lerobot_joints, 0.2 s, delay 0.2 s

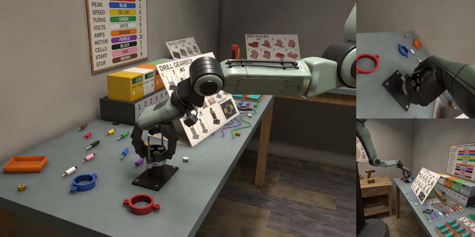R joints -61 12 80 -29 -61 25, 433 463 80, 19 -17 -97, 78 63 5, 50, tips 19 22 149, 32 91 150, 7 91 151, -13 52 67. Torso joints 819. Base. Camera -204 864 443, 76 -56 -34, -59 -81 1
{"j1.pos": -61.2, "j2.pos": 12.5, "j3.pos": 79.8, "j4.pos": -29.1, "j5.pos": -61.1, "j6.pos": 24.8, "grip.pos": 43, "thumb_x.pos": 19.4, "thumb_y.pos": 22.1, "thumb_z.pos": 148.7, "index_x.pos": 31.7, "index_y.pos": 90.8, "index_z.pos": 150.3, "middle_x.pos": 7.3, "middle_y.pos": 91.1, "middle_z.pos": 150.9, "ring_x.pos": -13.5, "ring_y.pos": 51.8, "ring_z.pos": 66.9, "t1.pos": 819.4, "forward.pos": 0.0, "left.pos": 0.0, "turn_left.pos": 0.0}

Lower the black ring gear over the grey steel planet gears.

{"j1.pos": -61.1, "j2.pos": 12.5, "j3.pos": 79.8, "j4.pos": -29.1, "j5.pos": -61.0, "j6.pos": 24.6, "grip.pos": 48, "thumb_x.pos": 19.6, "thumb_y.pos": 18.6, "thumb_z.pos": 148.8, "index_x.pos": 31.9, "index_y.pos": 94.2, "index_z.pos": 150.3, "middle_x.pos": 7.3, "middle_y.pos": 94.6, "middle_z.pos": 151.1, "ring_x.pos": -13.5, "ring_y.pos": 51.8, "ring_z.pos": 66.8, "t1.pos": 819.4, "forward.pos": 0.0, "left.pos": 0.0, "turn_left.pos": 0.0}
